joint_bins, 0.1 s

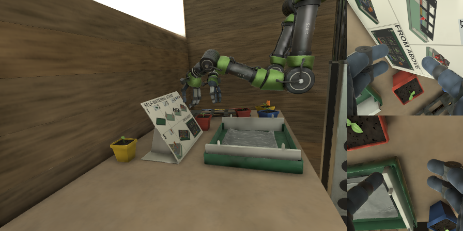R joints -14 12 99 45 -97 121, 494 -23 164, -12 9 -99, -6 -99 -8, 54, tips 0 -36 146, 12 35 147, -12 35 147. L joints 12 -2 117 33 -64 141, 560 243 203, 33 -9 -94, 85 -41 33, 41, tips 0 29 145, 12 -28 147, -12 -28 147. Torso joints 736. Base. Camera 177 1118 356, 47 -86 -22, -88 -46 -9

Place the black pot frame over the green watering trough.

128 128 128 128 128 128 109 128 128 128 128 128 128 128 128 128 128 128 128 128 128 128 82 128 128 128 128 128 128 128 128 128 128 124 120 119
